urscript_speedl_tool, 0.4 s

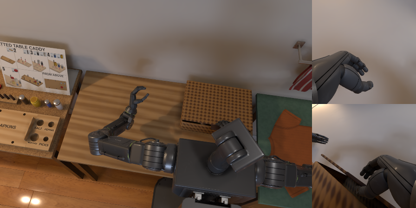R 339 1272 511, -45 54 71, -21 -84 50, 25, tips 13 20 104, 18 58 106, 4 58 106, -10 59 102, -23 60 92. L -49 1191 677, 88 -33 35, 47 47 -75, 23, tips 13 -21 105, 18 -57 105, 3 -57 106, -11 -57 102, -23 -59 92. Base. Camera 1420, 1 89 45, 100 -1 0

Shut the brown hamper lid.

speedl(in_tool([0.000, -0.046, 0.025, -0.03, -0.05, -0.11]), a=5) # right
rq_move(179) # right
set_thumb([-0.002, 0.002, 0.003]) # right
set_index([0.000, 0.000, 0.000]) # right
set_middle([0.000, 0.000, 0.000]) # right
set_ring([0.000, 0.000, 0.000]) # right
set_little([0.000, 0.000, 0.000]) # right
speedl(in_tool([0.000, 0.000, 0.000, 0.00, 0.00, 0.00]), a=5) # left
rq_move(183) # left
set_thumb([0.000, 0.000, 0.000]) # left
set_index([0.000, 0.000, 0.000]) # left
set_middle([0.000, 0.000, 0.000]) # left
set_ring([0.000, 0.000, 0.000]) # left
set_little([0.000, 0.000, 0.000]) # left
set_base([0.000, 0.000, 0.000])
